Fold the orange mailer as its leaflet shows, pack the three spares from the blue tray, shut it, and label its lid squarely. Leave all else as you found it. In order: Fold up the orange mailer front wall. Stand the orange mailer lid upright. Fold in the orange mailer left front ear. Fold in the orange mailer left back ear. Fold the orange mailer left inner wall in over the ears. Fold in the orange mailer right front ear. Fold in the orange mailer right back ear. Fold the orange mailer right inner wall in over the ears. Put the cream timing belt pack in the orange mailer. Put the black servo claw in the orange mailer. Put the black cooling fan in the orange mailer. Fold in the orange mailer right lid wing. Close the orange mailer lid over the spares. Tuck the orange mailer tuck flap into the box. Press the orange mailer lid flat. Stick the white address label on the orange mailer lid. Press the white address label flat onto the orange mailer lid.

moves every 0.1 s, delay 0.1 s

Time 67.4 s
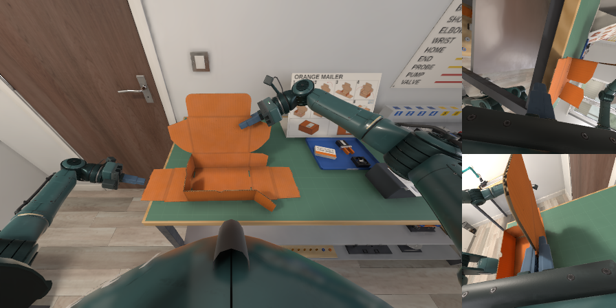C544 R508577364413549491498515599003e594554304 L414627341587548510548412501000e392588266 E500545

L522503501500500499500
L524498501
L517489502499500501500
L508482502499501503500
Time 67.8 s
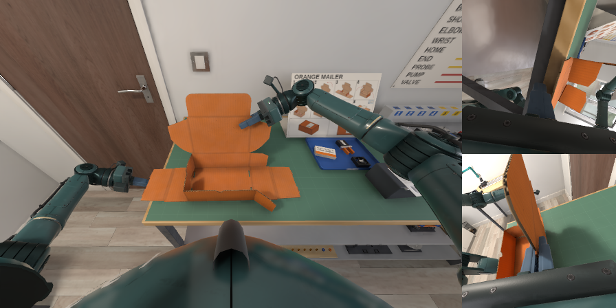C544 R508577364413549491498515599003e593554304 L424631341590543510543410501000e394592265 E500545

L504479502499502503500
L507479502498503503500
L513481502498504503500
L518483503498504503500
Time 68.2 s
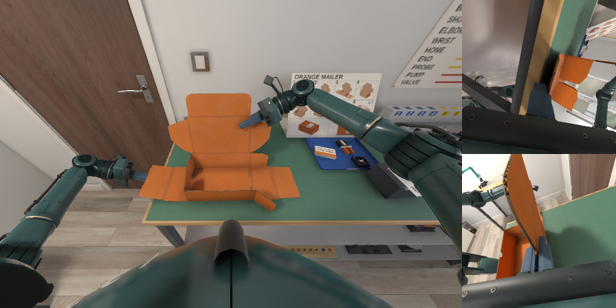C544 R508577364413549491499515599003e594555304 L426622341588547507547412501000e392590264 E500545

L522485503498503501500
L527486502e501500503
R496517496 L531486502499502497500
L526483502499501496500
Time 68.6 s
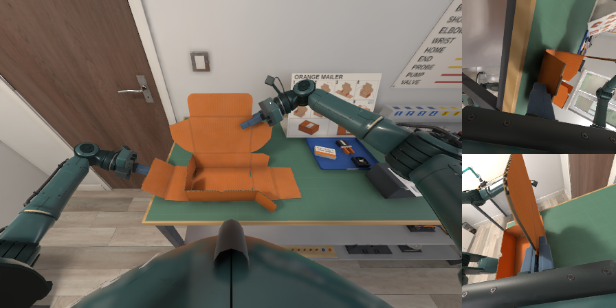C544 R509577364413549491499515599003e594554303 L434615341586550503550413501000e391589265 E500545

L522481502
L521482502500500500500
L522485502500500505500
L523488502500500510500
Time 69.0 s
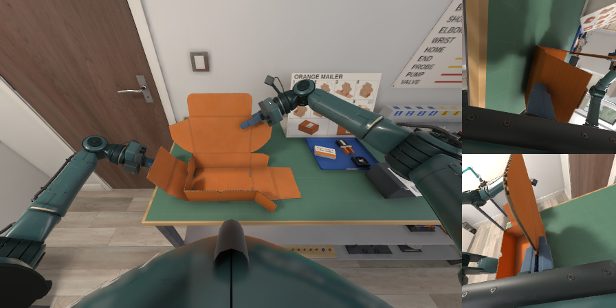C544 R509577364413549491499515599003e594554303 L444606342588548502548412501000e392589266 E500545

L523490502499500514500
L522492502499500518500
L521494502500500521500
L519496502500500520500
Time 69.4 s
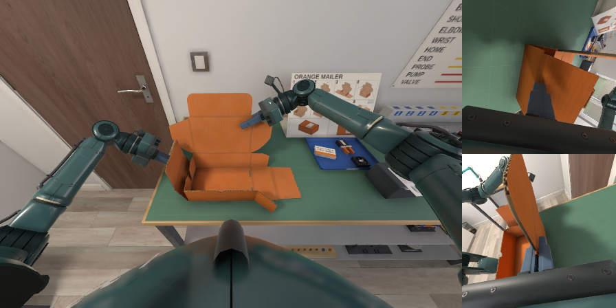C544 R509577364413549491499515599003e594554303 L454602342576565501565424502000e393586272 E500545

L512498501499500512500
L504500501499500504500
hold
hold
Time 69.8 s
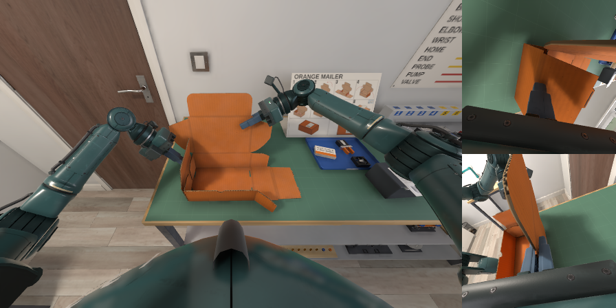C544 R509577364413549491499515599003e594554303 L459600342561579501579439502000e395583278 E500545

hold
L504499502500501504540
L509496503500501508540
L511496503500501511540
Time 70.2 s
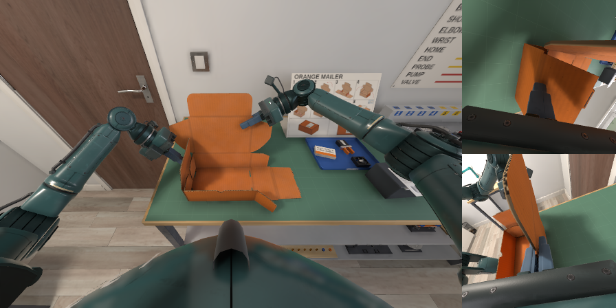C544 R509577364413549491499515599003e594554303 L460600342559581501581441502000e395583279 E500545

L510497502500500512540
L510500501502499511540
L511504501505498509534
L510508501506498509500
